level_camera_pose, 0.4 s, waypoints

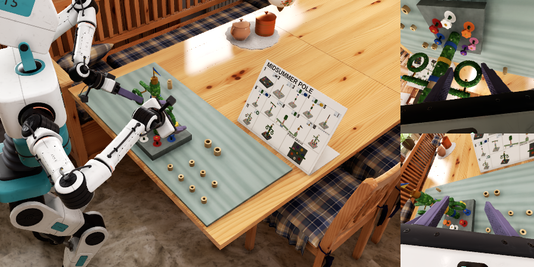R -86 1072 1256, 31 59 74, 53 54 -65, 91. L -261 1164 1479, 71 66 24, -58 37 72, 71. Base. Camera 1351, 0 68 74, 100 0 0
R478768564531559574553554435091 L435791620571566524442537572071 B500500500

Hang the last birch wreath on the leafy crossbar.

L437792622571566524442537572062
